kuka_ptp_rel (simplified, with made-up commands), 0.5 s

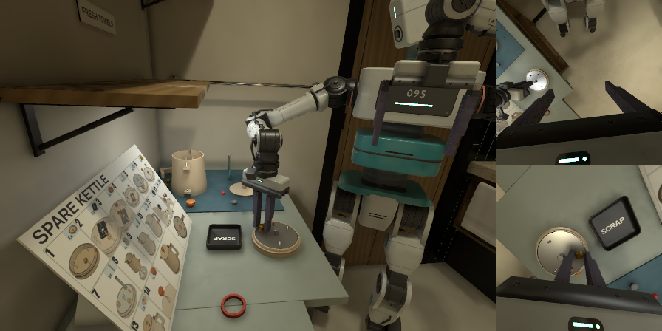R joints 43 54 -46 95 65 -95 -136, 462 -352 846, 0 0 -100, -25 -97 0, 27. L joints 110 3 -84 74 -72 102 -106, 439 -37 1137, 0 0 -100, 0 100 0, 128. Torso joints 394. Base. Camera 1043 -163 1261, -86 -36 -35, -40 91 5

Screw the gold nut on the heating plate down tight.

R: PTP_REL {A1 -0.20, A2 -0.16, A3 0.29, A4 -0.08, A5 -0.14, A6 -0.11, A7 2.12}
R: GRIP(0.0)
L: PTP_REL {A1 -0.01, A2 -0.02, A3 -0.01, A4 -0.06, A5 -0.01, A6 0.01, A7 -0.04}
